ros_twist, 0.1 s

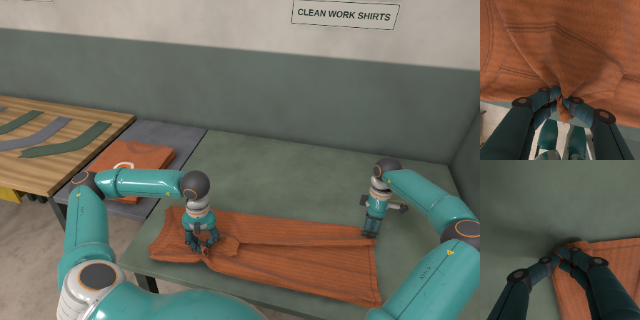R 607 -321 20, -7 0 -100, -100 0 7, 0, tips 0 -8 146, 12 4 146, -12 4 147. L 385 147 56, 1 0 -100, 25 -97 0, 0, tips 0 10 145, 12 -4 146, -12 -3 147. Base. Camera -126 -111 787, 77 22 -60, 28 -96 0

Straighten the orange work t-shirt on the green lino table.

right_twist: {linear: {x: 0.000, y: 0.000, z: 0.000}, angular: {x: 0.00, y: 0.00, z: 0.00}}
right_gripper: {position: 0.000}
right_thumb: {thumb_x: 0.000, thumb_y: 0.000, thumb_z: 0.000}
right_index: {index_x: 0.000, index_y: 0.000, index_z: 0.000}
right_middle: {middle_x: 0.000, middle_y: 0.000, middle_z: 0.000}
left_twist: {linear: {x: 0.025, y: 0.003, z: 0.059}, angular: {x: 0.00, y: 0.00, z: -0.08}}
left_gripper: {position: 0.000}
left_thumb: {thumb_x: 0.000, thumb_y: 0.000, thumb_z: 0.000}
left_index: {index_x: 0.000, index_y: 0.000, index_z: 0.000}
left_middle: {middle_x: 0.000, middle_y: 0.000, middle_z: 0.000}
cmd_vel: {linear: {x: 0.000, y: 0.000}, angular: {z: 0.00}}
